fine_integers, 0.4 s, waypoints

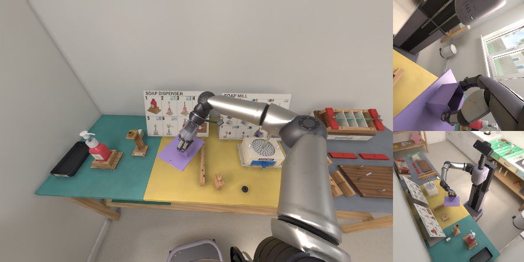R 481 -45 242, 19 20 -96, -72 69 0, 52, tips 13 8 105, 20 72 105, 5 72 105, -8 36 47. Base. Head -12 46. Camera 131 -18 682, 68 -14 -72, -20 -98 0
48098,-4510,24187,-11324,26473,1611,5178,1313,766,10458,2027,7197,10539,536,7212,10502,-848,3566,4691,0,0,0,-2022,7999

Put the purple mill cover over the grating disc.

49539,-6439,29387,-8823,27267,1289,3701,1584,4329,9538,1885,5213,10314,471,5427,10094,-846,3569,4683,-23,-3,-10,-1934,7982
